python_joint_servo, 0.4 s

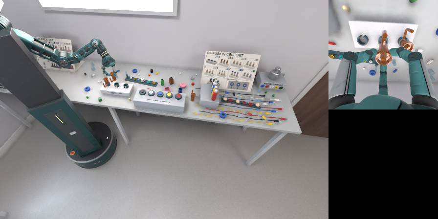R joints 99 33 79 -32 -88 -130, -59 -495 183, 0 0 -100, 91 42 0, 33, tips 0 -24 151, 22 13 152, -21 12 152. Torso joints 837. Base. Camera -1160 -436 986, 56 -25 -79, -45 -89 -3
arm.servo_j([1.729, 0.582, 1.385, -0.567, -1.538, -2.269])
arm.gripper.move(0.033)
arm.move_thumb(0.000, -0.024, 0.151)
arm.move_index(0.022, 0.013, 0.152)
arm.move_middle(-0.021, 0.012, 0.152)
torso.move(0.837)
base.move(0.000, 0.000, 0.000)

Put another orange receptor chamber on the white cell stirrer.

arm.servo_j([1.731, 0.563, 1.272, -0.567, -1.431, -2.201])
arm.gripper.move(0.018)
arm.move_thumb(0.000, -0.008, 0.144)
arm.move_index(-0.001, 0.000, 0.139)
arm.move_middle(0.002, 0.000, 0.139)
